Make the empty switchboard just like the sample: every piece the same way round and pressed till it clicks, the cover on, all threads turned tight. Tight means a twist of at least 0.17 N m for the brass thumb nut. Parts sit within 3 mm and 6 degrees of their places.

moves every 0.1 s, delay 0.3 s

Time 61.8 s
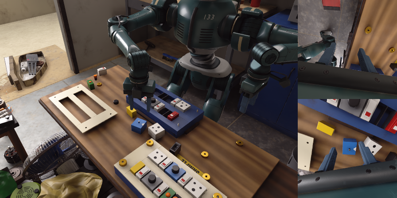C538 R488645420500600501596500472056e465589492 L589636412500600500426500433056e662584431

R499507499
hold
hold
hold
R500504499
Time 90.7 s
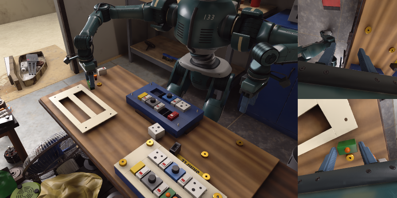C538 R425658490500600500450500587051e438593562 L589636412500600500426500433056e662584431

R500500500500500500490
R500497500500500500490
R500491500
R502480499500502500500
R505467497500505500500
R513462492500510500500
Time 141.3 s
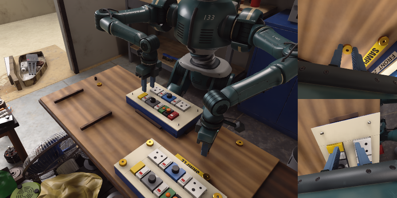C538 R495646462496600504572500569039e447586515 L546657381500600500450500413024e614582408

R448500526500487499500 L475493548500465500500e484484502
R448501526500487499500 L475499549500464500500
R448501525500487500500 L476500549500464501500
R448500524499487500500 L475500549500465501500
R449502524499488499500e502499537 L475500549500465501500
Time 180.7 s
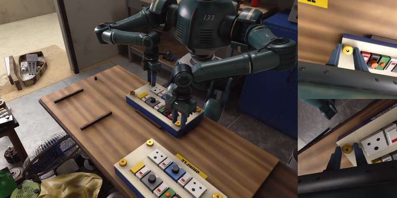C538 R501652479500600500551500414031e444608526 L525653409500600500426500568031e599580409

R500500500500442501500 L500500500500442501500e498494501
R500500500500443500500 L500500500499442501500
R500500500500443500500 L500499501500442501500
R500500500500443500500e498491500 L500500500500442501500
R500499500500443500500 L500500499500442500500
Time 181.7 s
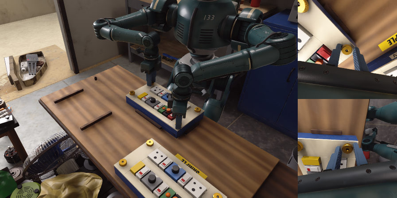C538 R500652479500600500542500591031e442602526 L525653409500600500490500400031e598575410

R500500501500443500500 L500500500500442500500e497492502
R500500500500443500500 L500500500499442501500
R500500500500442501500 L500500500499442501500
R500500500500443501500 L500500500500442500500
R500500500500443500500 L500500500500442500500e496491503
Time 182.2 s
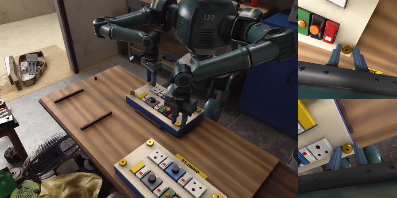C538 R500652480500600500439500579031e442600526 L525653409500600500584500446031e597572410

R500500500500443500500 L500499500500442501500
R500500500500447500500 L500499500500442501500
R500500500500467500500 L500500500500442500500
R500500500500488500487 L500500500499445500487
R500500500 L500500500500466500500
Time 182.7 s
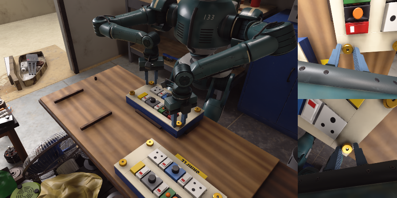C538 R500652480500600500401500483031e442599526 L525653409500600500586500551031e595568412

L500500500500489500500
hold
R500500500500504500500 L500500499500504500500
R500500500500524500493 L500500499500524500491e501501500
R500500500500546500500e500500500 L500500499500547500500
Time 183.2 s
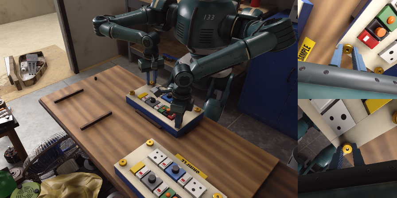C538 R501652480500600500407501464023e442598526 L525653409500600500538500592024e594566413

R500500500500556500500 L500500500500556500500
R500500500500557500504 L500500500500557499500
R500500500500557500500 L500500500500557499500
R500500500500557500500 L500500500501557499500
R500500500500558499500 L500500500501558499500
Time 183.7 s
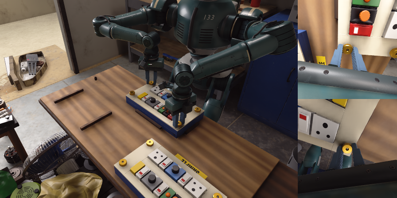C538 R501652480500600500405500531023e442599526 L525653409500600500588500547024e595567412

R499500500500558499500e500501501 L501500500500558499500e501506498
R499500500500558499500 L501500500500557499500
R499500500500557500500 L501500500500557498500
R499500500500558500500 L501500500500558498500
R499499500500557500500 L501500500499557499500e501504499
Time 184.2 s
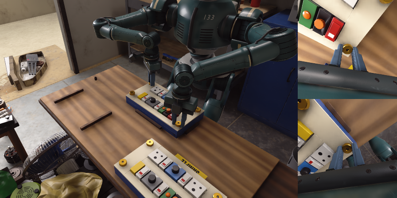C538 R501652479500600500484500599023e442601526 L525653409499600500582501443024e597572410

R499499500500557500500 L501500500499557499500
R499499501500557499500 L501500499500557499500
R500499501500558499500e500502501 L501500499500558499500e501504499
R500499501501558499500 L501500499500557499500
R500499501501557499500 L501500499500557499500
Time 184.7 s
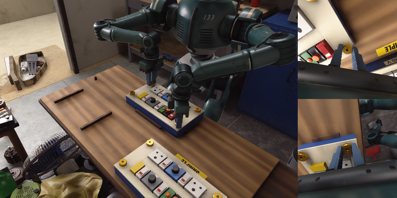C538 R501652479500600500580501560023e443604526 L525653409499600500488500401024e598575410

R500499501501557499500 L501500499500557499500e500501500
R500499501501558499500 L501500498500557499500
R500499501501557499500 L501500498500557499500
R501499501501557499500 L501500498499558499500
R501499501500557499500e501502500 L500500498499557499500
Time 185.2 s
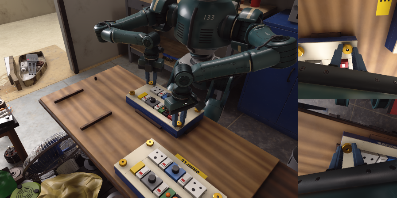C538 R500652479500600500590500457023e443606526 L525653409499600501406499465024e599578409

R501499501500557499500 L500500498499556498500
R501499500500553499500 L500500498499553499500
R501499500500533499500 L500500498499534499500
R501499500500512499500
hold
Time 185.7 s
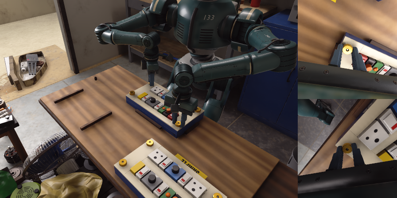C538 R500652479500600500504500400023e444609526 L525653409500600501425499566024e600580409

hold
R501499500500500500510 L500500499499500500510
R501499500500500500508 L500500499499500500507
hold
hold
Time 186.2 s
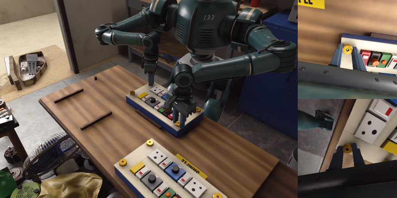C538 R500652479500600500484500401023e444610526 L525653409500600501440499580024e600581408

R500500500500495499500 L499500500500496499500e498495501
R500500500500475500500 L500500500500476500500
R499500500500455501500 L500499500500455501500
R500500500500445500500 L500499500500446501500
R500500500500443500500 L500500500500444500500e498494501
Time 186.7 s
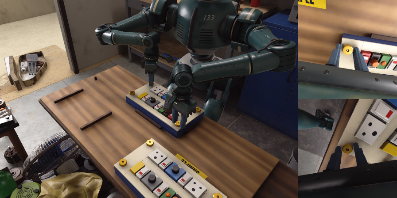C538 R501652479500600500492500400031e444610526 L525653409500600500434500575031e599580409

R499500500500443501500 L499500500499443500500
R500500500500443501500 L500500500499444501500
R500500500500443500500 L500500500500444501500
R500500500500443500500e497491501 L500500500500444501500
R500500500500443500500 L500500500500444501500
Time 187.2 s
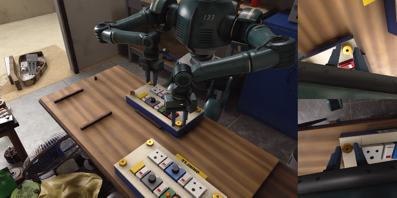C538 R500652479500600500582501443031e443607526 L525653409500600500402500482031e598578409

R500500500500442500500 L500500500500443501500e499494501
R500500500499443500500 L500500500500444500500
R499500500499443500500 L500500500499444500500
R500500500500443500500 L500500500499444501500e498492502
R500500500500442501500 L500500500500444501500
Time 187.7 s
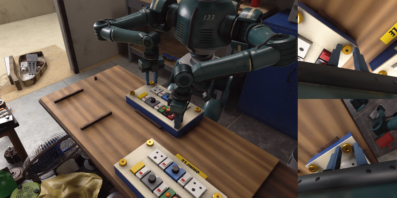C538 R501652479500600500588500547031e443604526 L525653409500600500469500405031e598576409

R500500500500442501500 L500500500500444500500
R500500500500443500500 L500500500500443500500
R500500500500443500500 L500500500499443501500
R500500500500443500500 L500500500499444501500e498492502
R500500500500443500500 L500499500500445500500
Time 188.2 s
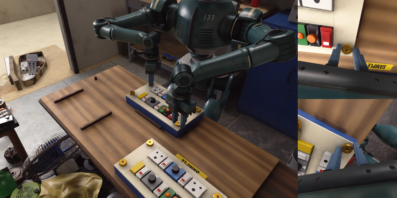C538 R501652479500600500499500600031e442602526 L525653409500600500569500427031e597573410

R500500500500443500500 L500499500500444500500
R500500500500442501500 L500500500500443501500
R500500500499443501500 L500500500500448501500e497491503
R500500500500443500500 L500500500500468500500
R500500500500447500487 L500500500500489500487
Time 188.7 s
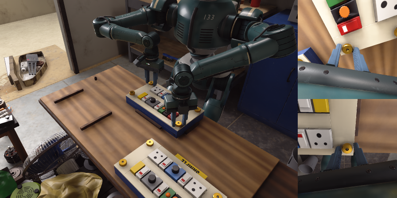C538 R500652479500600500411500545031e442600526 L525653409500600500597500526031e596570411

R500500500500467500500
R500500500500489500500
hold
R500500500500504500500 L500500500500504500500
R500500500500524500492e500496499 L500500500500524500493
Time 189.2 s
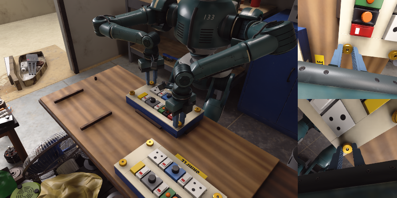C538 R501652479500600500407500464024e442598526 L525653409500600500579500561023e595567412

R500500500500546500500 L500500500500546499500
R500500500500555500500 L500500500500555499500
R500500500500557500500 L500500500500557499500
R500500500500557499500 L500500500500557499500e502505498
R500500500500558499500 L501500500500558499500
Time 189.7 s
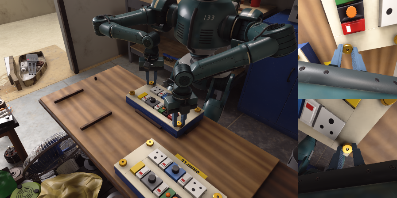C538 R501652479500600500401500510023e442598526 L525653409500600500598500518023e596569411

R500500500500558499500 L501500500500558499500
R500500500500558499500 L501500500500557498500
R500499500500557499500 L501500500500557498500e500504499
R500499500500557499500 L501500500500557499500
R500499500500557500500 L501500500500557499500
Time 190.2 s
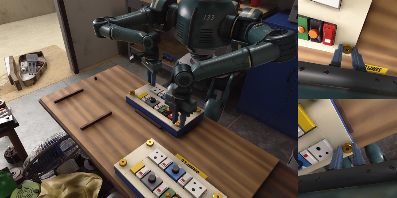C538 R501652479500600500463500593023e442600526 L525653409499600500562500421023e597573410

R500499500500558500500 L501500499500558499500
R500499500500557500500e500502500 L501500499500557499500e500502500
R500499500500557500500 L501500499500557499500
R500499500500557500500 L501500499500557499500
R500499500500557499500 L501500499500557499500
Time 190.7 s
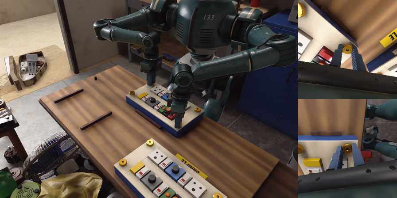C538 R501652479500600500566500575023e443603526 L525653409499600500458500409023e598577409

R500499500500557499500 L501500498500557499500
R500499501500558499500 L501500498500557499500e499500500
R500499501501557499500 L501500498500557499500
R500499500501557499500e501503500 L500500498499558499500
R500499500501557500500 L500500498499557499500
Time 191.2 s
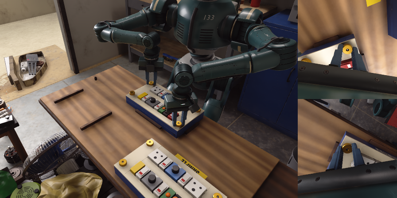C538 R500652479500600500597500477023e443606526 L525653409499600501400499495023e599579409

R500499500500558500500 L500500498499557499500
R500499500500558500500 L500500499500557499500
R500499500500553499500e500502501 L500500499500553499500
R500499500500532499500 L500500499499533499500
R500499500500511500500 L499500499499511500504
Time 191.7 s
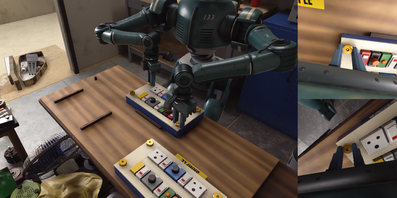C538 R501652479500600500524500403023e444609526 L525653409499600501450499586023e600581408

hold
hold
R500499500500500500500
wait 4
R500498500
hold
hold
R501498500500500500510 L499500499499500500510
R501498500500500500508 L499500499499500500508
R500498501
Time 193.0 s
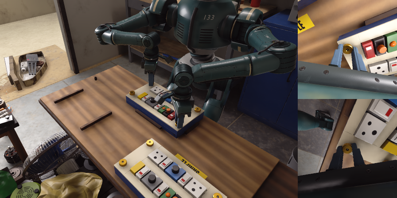C538 R501652479500600500484500401023e444609526 L525653409500600501487499599023e600582408

L500500500
R500500500500487500500 L500499500500487500500
R500500500500464500500 L500500500500464500500e498495501
R500500500500448500500 L500500500500448501500
R499500500500444501500 L500500501500443501500
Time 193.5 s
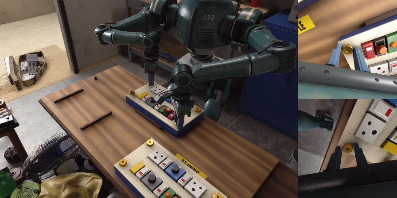C538 R501652480500600500487500401031e444609526 L525653409500600500485500599031e599582408

R500500500500443501500 L500500501500442501500
R500500500500443500500 L500500500499443500500
R500500500500443500500 L500499500499443500500e498494501
R500500500499442500500 L500500500500443501500
R500500500499442500500 L500500500500443501500
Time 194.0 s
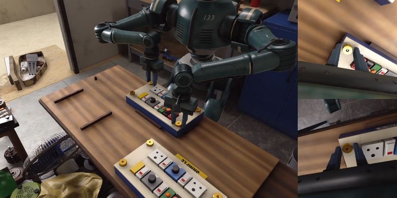C538 R501652480500600500575500434031e443607526 L525653409500600500409500541031e599580409

R500500500500443501500e499492500 L500500500500442501500e499494502
R500500500500443501500 L500500500499442501500
R500500500500442500500 L500500500499443501500
R500500500500443500500 L500500500500443500500
R500500500500443500500 L500500500500443500500
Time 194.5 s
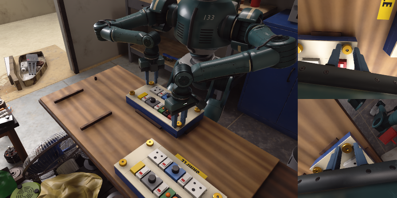C538 R501652479500600500593500537031e443604526 L525653409500600500422500438031e598578409

R500500500500442500500 L501500500500443501500e500494501
R500500500500443500500 L500500500500443501500
R500500500499443500500 L500500500499442501500
R500500500499443500500 L500500500499443500500e497493502
R500500500500443501500 L500499500500443500500
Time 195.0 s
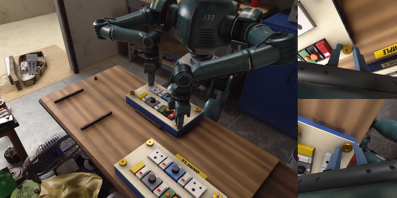C538 R501652479500600500510500600031e442602526 L525653409500600500518500402031e598575410

R500500500500443501500 L500499500500443501500
R500500500500443500500 L500500500499443501500e498493502
R500500500500443500500 L500500500499443500500
R500500500500443501500e499494499 L500500500500443501500
R500500500500443501500 L500500499500443501500e497491503
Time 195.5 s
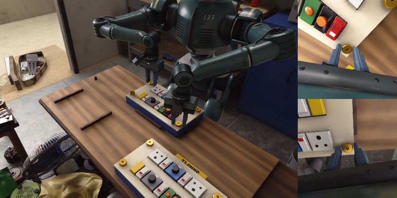C538 R501652479500600500416500555031e442600526 L525653409500600500596500471031e597572410

R500500500500455500487 L500500500500456500487
R500500500500479500500 L499500501500480500500
L500500500
hold
R501500500500513500500 L500500500500512500500
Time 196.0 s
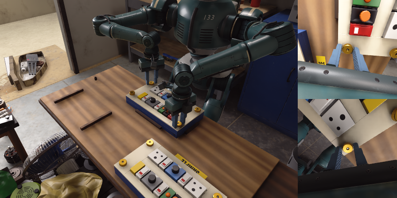C538 R501652480500600500406500465026e442598525 L525653409500600500580500559025e595568412

R501500500500535500492 L500500500500534500492
R501500500500550499500 L500500500500550500500
R501500500500555499500 L500500500500555499500
R500500500500555499500e500500501 L500500500500555499500
R500500500500555499500 L500500500501554499500
